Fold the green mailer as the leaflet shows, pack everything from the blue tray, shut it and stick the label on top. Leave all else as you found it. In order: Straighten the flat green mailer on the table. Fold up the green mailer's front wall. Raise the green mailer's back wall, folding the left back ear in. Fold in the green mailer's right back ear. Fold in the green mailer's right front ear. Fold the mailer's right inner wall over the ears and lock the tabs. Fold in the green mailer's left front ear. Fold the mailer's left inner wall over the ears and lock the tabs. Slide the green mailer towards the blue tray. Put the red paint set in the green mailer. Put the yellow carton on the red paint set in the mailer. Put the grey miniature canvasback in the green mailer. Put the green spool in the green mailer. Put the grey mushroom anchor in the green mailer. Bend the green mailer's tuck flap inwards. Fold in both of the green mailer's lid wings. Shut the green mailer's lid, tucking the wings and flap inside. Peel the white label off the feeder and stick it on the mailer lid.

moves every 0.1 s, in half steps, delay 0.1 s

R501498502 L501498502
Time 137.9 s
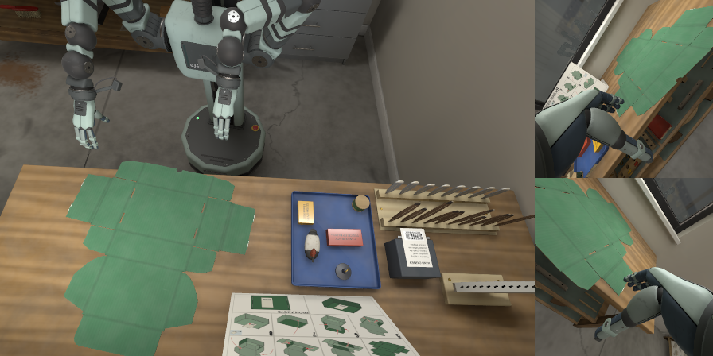C566 R385685366500600499484499401081t513490603i518589604m503590605r489590602e385610458 L480671370500600500516500599081t513510603i518411604m503411605r489410602e536613438

R501494502 L501494502
R501482502e500484497 L500482503e499484498
R500466503e500466497 L500466503e499466498
R500452503e499456498 L500452503e499456498
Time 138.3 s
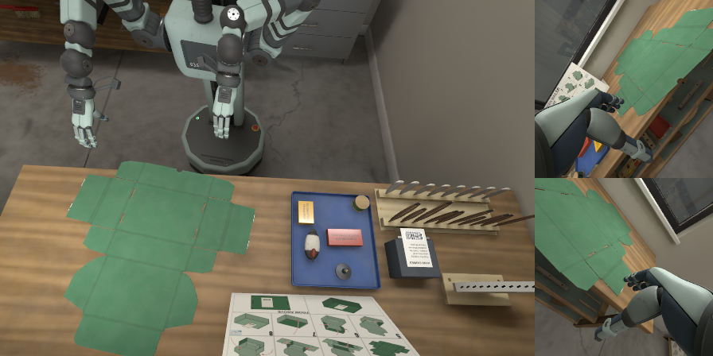C566 R385683366500600499484500401081t513490603i518589604m503590605r489590602e385609459 L480669370500600501516499599081t513510603i518411604m503411605r489410602e536612439

R500444503e501456502 L501446502e497456502
R501450502e502458499 L501452502e497458500
R501458502e500460497 L500458503e499460498
R501460502e499460496 L500460503e499460498
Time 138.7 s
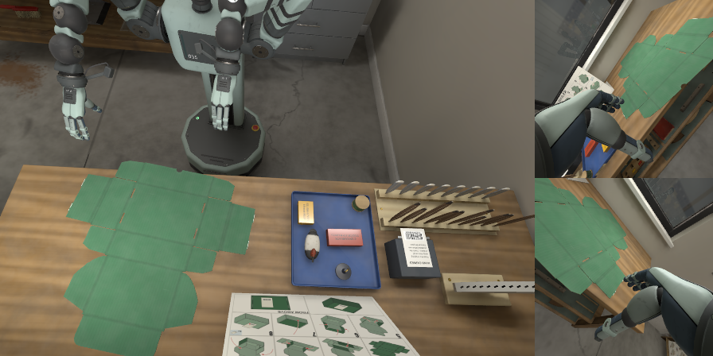C566 R385673367500600499484499401081t513490603i518589604m503590605r489590602e385600459 L480658370500600500516500599081t513510603i518411604m503411605r489410602e536603439

R500458503e500460497 L500458503e499460498
R500460503e499460496 L501460502e500460497
R500468503e498460494 L501466502e501460494
R501480502e496470491 L501480502e502470493
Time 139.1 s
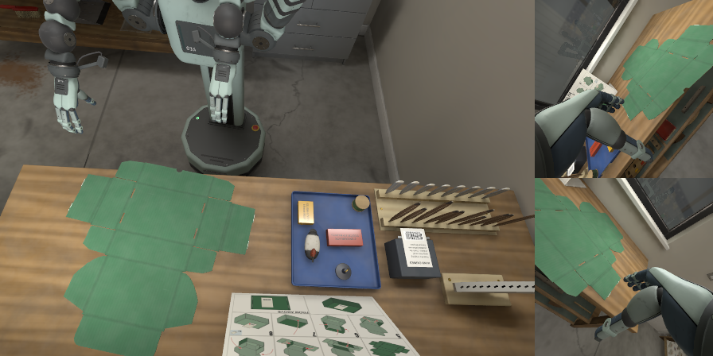C566 R385663367500600499484499401081t513490603i518589604m503590605r489590602e385591459 L480649370500600500516500599081t513510603i518411604m503411605r489410602e536594439

Re498488494
hold
hold
hold
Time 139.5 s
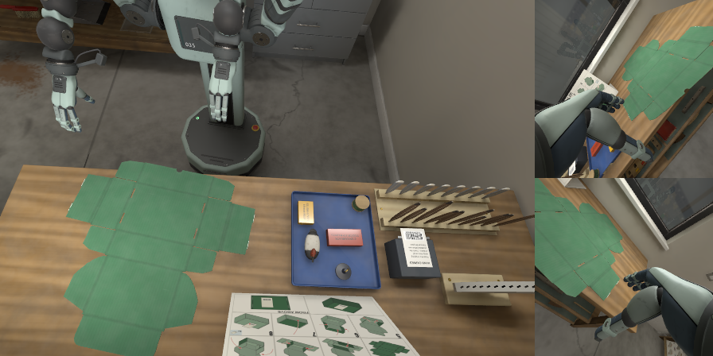C566 R385662366500600499484499401081t513490603i518589604m503590605r489590602e385587458 L480647370500600501516499599081t513510603i518411604m503411605r489410602e536590438

hold
L500498503 B503497498
B513489494
B524479489
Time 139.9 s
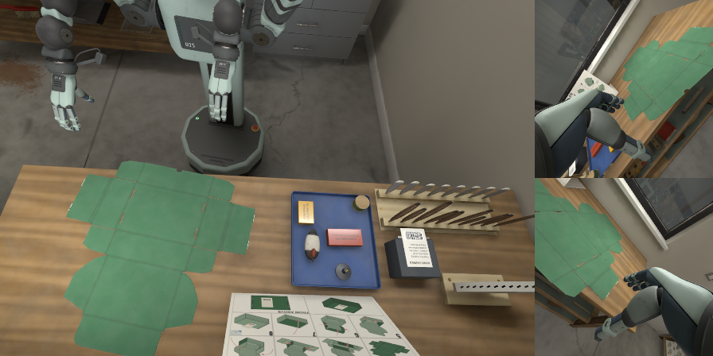C566 R384661367500600499484499401081t513490603i518589604m503590605r489590602e384587458 L479647369500600500517500599081t513510603i518411604m503411605r489410602e536590438

B530472486
B529473486
B521481490
B509492496
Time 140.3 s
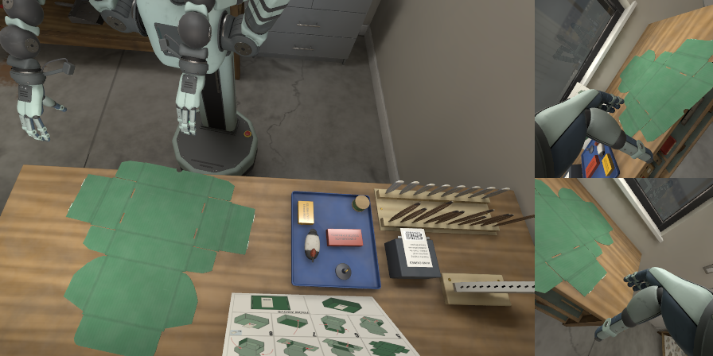C566 R364663358501600500480500402081t513490603i518589604m503590605r489590602e371587451 L459648357501600501521499598081t513510603i518411604m503411605r489410602e521590425

hold
hold
hold
hold
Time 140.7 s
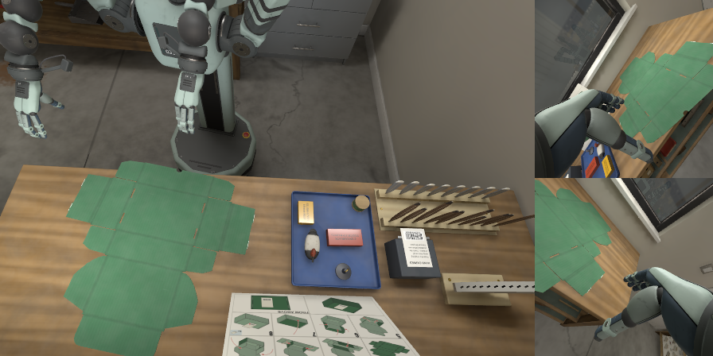C566 R366660360499600499480499402081t513490603i518589604m503590605r489590602e369587451 L461647359500600500521500598081t513510603i518411604m503411605r489410602e520590424

hold
hold
hold
hold
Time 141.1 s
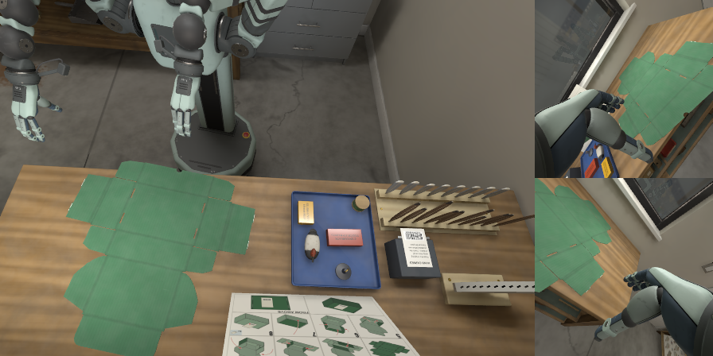C566 R364662358500600500480500402081t513490603i518589604m503590605r489590602e369587450 L459647357500600501521499598081t513510603i518411604m503411605r489410602e519590423

hold
R503512473493498500500 L508518464494502502500e515522459
R506526444488496501500 L515538427488504504500e529546424
R509532431487496502500 L522548409486504505500e533558416
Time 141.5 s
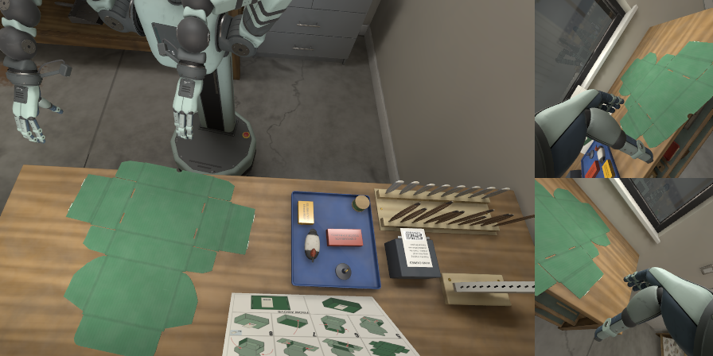C566 R365663355500600496481496402081t513490603i518589604m503590605r489590602e369588449 L460649353499600497522503598081t513510603i518411604m503410605r489410602e520592420

R510530433485496503500 L525546412485502503500e526552434
R510526440484496502500 L525542419484502505500
R508524444484496502500 L522540422484504505500
R506526441484496502500 L521540420484504505500
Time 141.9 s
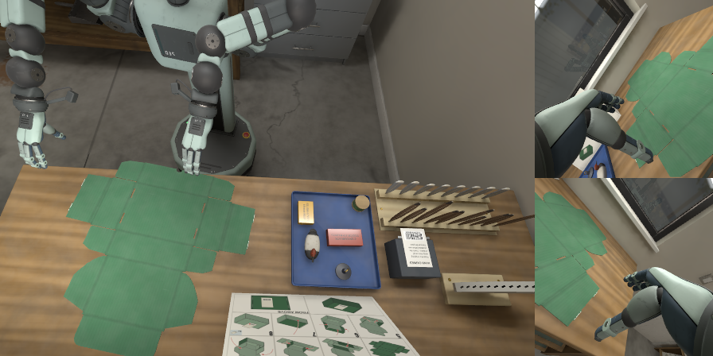C566 R367670340498599486484486402081t513490603i518589604m503590605r489590602e368593436 L465660333496599487524514596081t513510603i518411604m503410605r489410602e526603406

R507530435484496502500 L520544416485504503500
R507530435484496502500 L521544415485504503500
R508530437484496502500 L520544416484504505500
R509528438484496502500 L519542419484504505500
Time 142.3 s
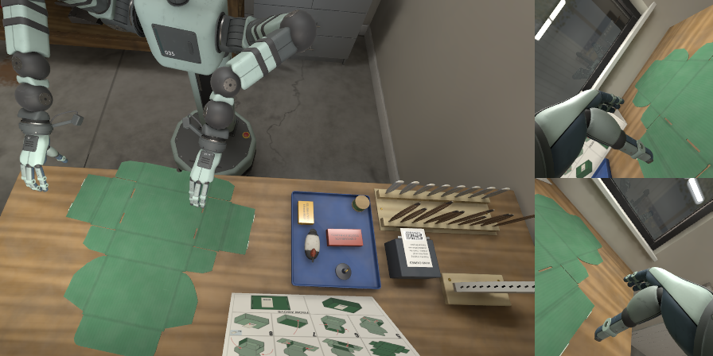C566 R368676325497597475487474404081t513490603i518589604m503590605r489590602e369600425 L470670314493597476526525593081t513510603i518411604m503410605r489410602e528611398

R509526438484496502500 L522542419484504505500
R506528438484496502500 L521542417485504506500
R506530438484496502500 L520544416485502506500
R505530436484496502500 L520544416484502505500
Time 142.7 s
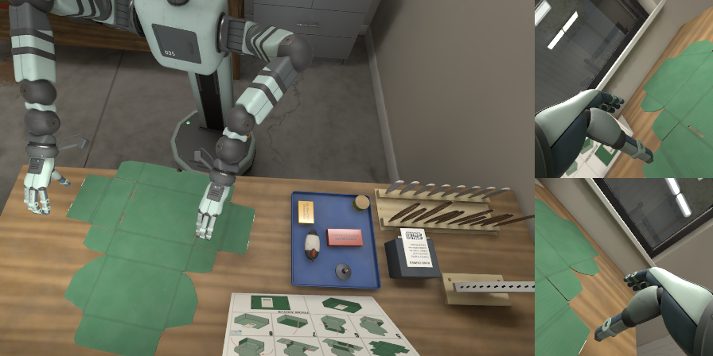C566 R370682312497594465490465407081t513490603i518589604m503590605r489590602e370609414 L474678297489594467528534590081t513510603i518411604m503410605r489410602e527621390

R506528438484496502500 L521544417484504505500
R506528438484496502500 L519542419484504505500
R508532440484496502500 L517546423485504503500
R503552453 L508560440490504503500
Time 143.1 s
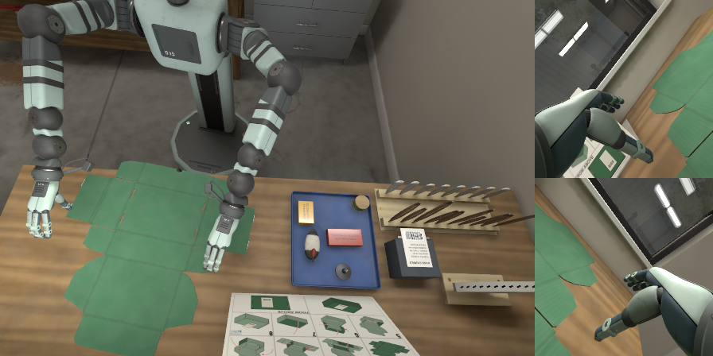C566 R372689296497588453494453412081t513490603i518589604m503590605r489590602e371622404 L479689276485589456528546584081t513510603i518411604m503410605r489410602e522634381

R499568471496500501500 L500570463494502502500
R499546488497500500500 L497546485
R500514500 L497514500
hold
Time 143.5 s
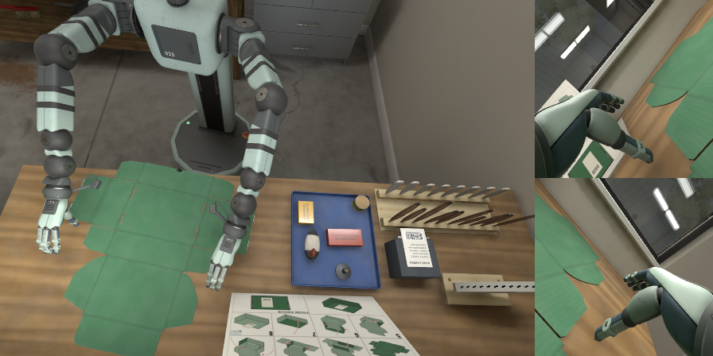C566 R372700289497587451495451413081t513490603i518589604m503590605r489590602e373637398 L480701268484587453529549582081t513510603i518411604m503410605r489410602e515647375

hold
L500498503
hold
R497500502
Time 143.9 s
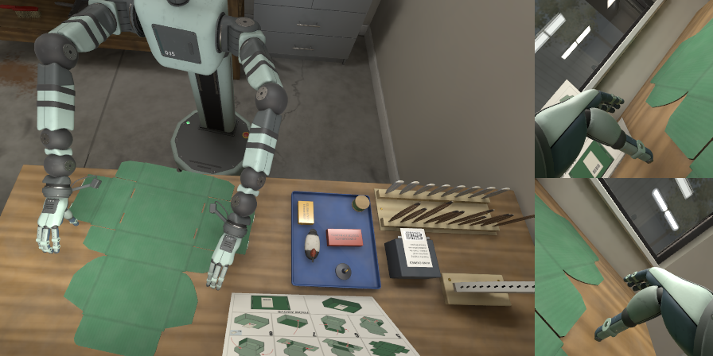C566 R372700290497587450495450413081t513490603i518589604m503590605r489590602e373637398 L480701268483587453529550582081t513510603i518411604m503410605r489410602e515647375

R496498505 L498496504
hold
hold
hold
R498522501 L499524506
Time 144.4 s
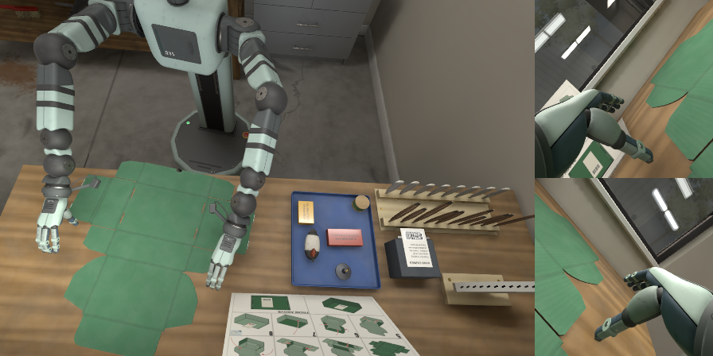C566 R372700290497587450495450413081t513490603i518589604m503590605r489590602e373637398 L480701268483587453529550582081t513510603i518411604m503410605r489410602e514647375

R500544503 L499548508
R499542506500498500500 L501544514500498500500
R502522509498496501500 L504522522498496501500
R505506516498494501500 L507506537498494501500
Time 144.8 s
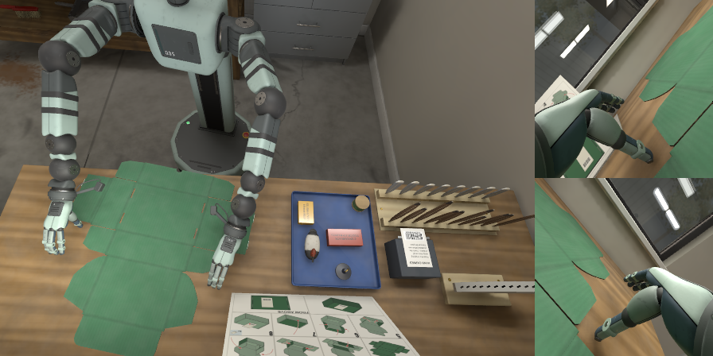C566 R372707290497587451495451413081t513490603i518589604m503590605r489590602e373642397 L480709269484587453529549582081t513510603i518411604m503410605r489410602e514651375

R507506522500492500500 L508504548500492500500
R505506521502492499500 L511504552502492499500t500503499
R505506521502492499500t501496499 L511504552502492499500t500504499e539484519
R507506522500492500500t501495498 L511504552500492500500t500505498e539492519
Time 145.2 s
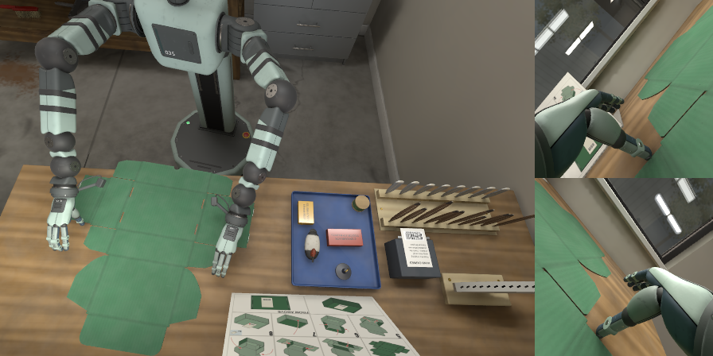C566 R373707293499587450500450413081t512493604i518589604m503590605r489590602e371640398 L482709278486586452524550583081t512507604i518411604m503410605r489410602e522646378

R508504521500492500500t501493498 L511504552500492500500t501507498
R507504520500492500500 L511504549502494499500
R505504516499492498500t501493498 L508502541502494499500t501507498
R502496509t501493498 L505494524
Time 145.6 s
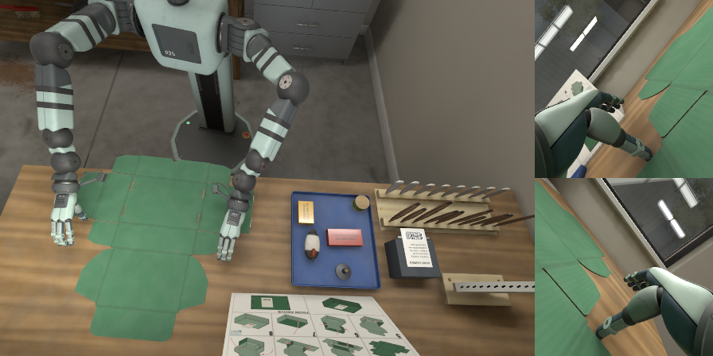C566 R375707296502587450505450414081t512492604i518589604m503590605r489590602e370637399 L484709288488586451519550584081t513508604i518411604m503410605r489410602e530643383

R500482503 L500482507t500506498
R500456500500500500500t501495498 L500456500t500503499
R501434504t500501501 L501434504t500498501
R500418517t500504502 L500418517t500496501
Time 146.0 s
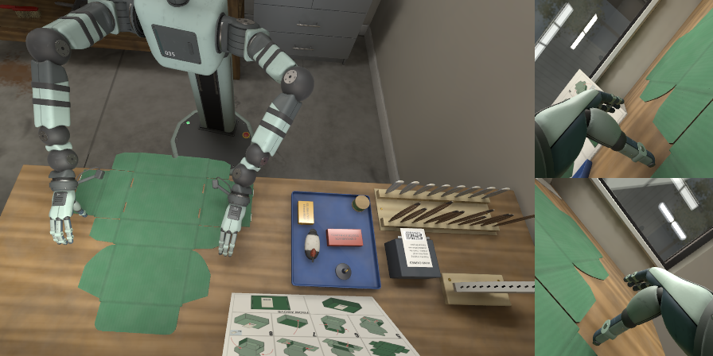C566 R375703297504587450506450414081t513485602i518589604m503590605r489590602e369633400 L485705290489587452518550585081t513515602i518411604m503410605r489410602e532640385

R500420527 L500418527
R500448520 L498446521
R499484508 L499482508
hold
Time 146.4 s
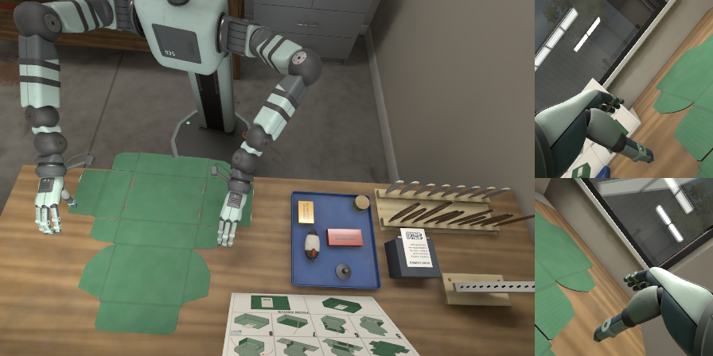C566 R375688301504586450506450414081t513489603i518589604m503590605r489590602e369622405 L485690294489587451518550585081t513510603i518411604m503410605r489410602e536632390

hold
hold
hold
hold
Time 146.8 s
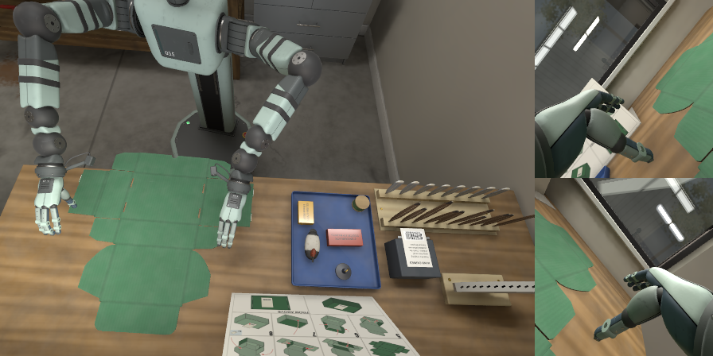C566 R375689300504587450506450414081t513489603i518589604m503590605r489590602e369622405 L485690293489587452518550585081t513510603i518411604m503410605r489410602e536632390

hold
hold
R513502548495488496500t499507501i500498501m500497500r500497500 L498498511497516500500t500491502i500502501m500503500r500503500
R529504593489478496500t499511501i500494501m500494500r500494500 L499496523494534499500t499488502i500506501m500506500r500506500e532520516
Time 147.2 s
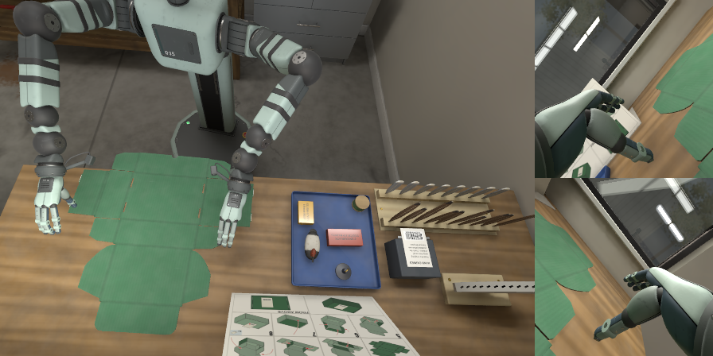C566 R375688300504587450506450414081t513489603i518589604m503590605r489590602e369622405 L485690293489587451518550585081t513510603i518411604m503410605r489410602e536632390

R536502613486474495500t499513501i500491501m500491500r500491500 L501492529494540502500t499486501i500509501m500509500r500509500e537526520
R536504613485472493500t500512500i500490500m500489500r500490500e452484533 L502494526494540502500t500488500i500510500m500511500r500510500
R535508611487472492500t500511500i500490500m500489500r500489500e449498528 L499498523496540501500t500496500i500510500m500511500r500511500
R534508607487472492500t500512500i500490500m500489500r500489500e452506523 L497498522496540501500t500496500i500504500m500506500r500506500
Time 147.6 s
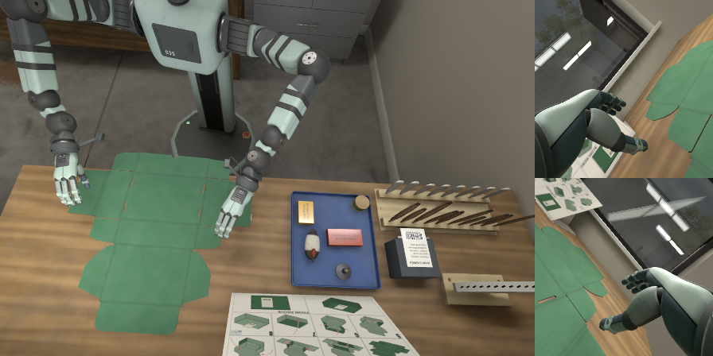C566 R382689318514582445518443420068t512501604i518581606m503582605r490582602e361615413 L485689298478585452536553577067t512498605i518419606m503418605r490417602e543636395

R535506608487472492500t500506500i500489500m500489500r500489500e453516520 L499498523496540501500i500505500m500505500r500505500
R536506610488472494500t500506500i500489500m500489500r500489500e449526518 L499496523494540499500t500494500i500502500m500501500r500504500
R536506610488472494500t500504500i500496500m500495500r500495500e447532516 L499496523496540501500t501481498i500509500m500504500
R534506609487472492500i500496500m500496500r500496500e448540514 L498496524496540501500t500500499i500501500m500502500
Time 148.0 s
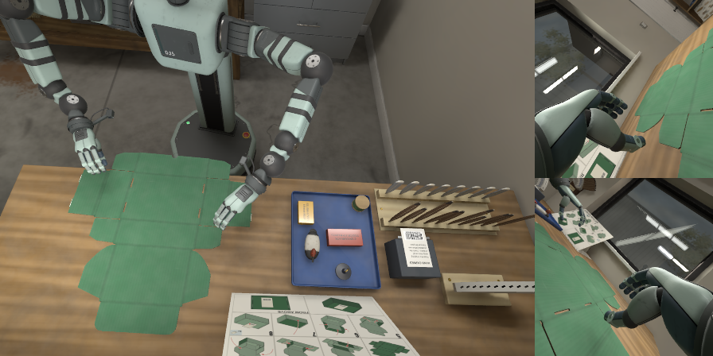C566 R391691344530575441532434432042t513512604i518567605m503567605r490567602e351617418 L484689303463583459560555558053t513492605i518427605m503427605r490427602e546639396

R535506608487472492500t500504500i500497500e439550525 L498496524496540501500t500504500i500501500m500502500
R534508604487472492500t501517497i500489498m500494499e432558535 L497496522496540501500
R536514590486474491500t500501500i500499500m500499500e437570529 L497496520496534501500
R537522567486478491500t500497500e454578512 L497496517496526501500
